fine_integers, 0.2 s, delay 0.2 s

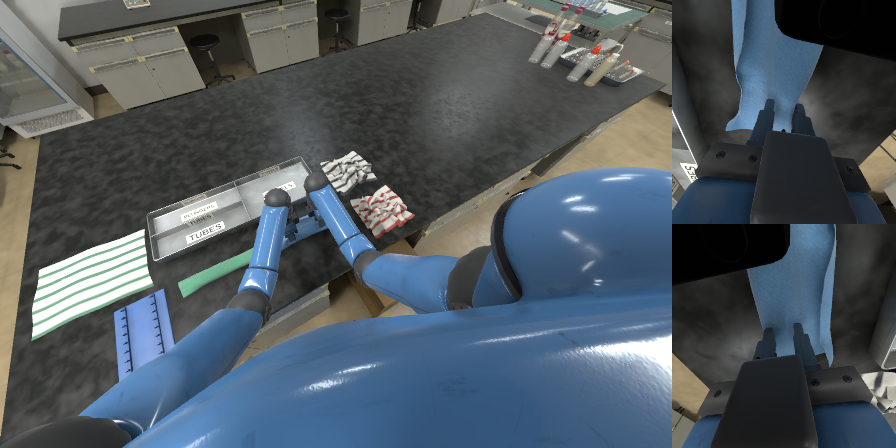R 562 -138 817, 0 1 -100, 99 15 0, 28. L 543 -8 818, 0 1 -100, -99 -14 0, 28. Base. Head -21 59. Camera 93 -25 1590, 48 -19 -86, -36 -93 0
56233,-13763,81716,-20495,-23760,-61,2802,54314,-781,81836,-23715,20535,63,2823,0,0,0,-3718,10297

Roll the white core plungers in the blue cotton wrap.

56274,-13776,81684,-20504,-23774,-67,2353,54366,-753,81859,-23711,20553,51,2225,-3,-17,-5,-3718,10297
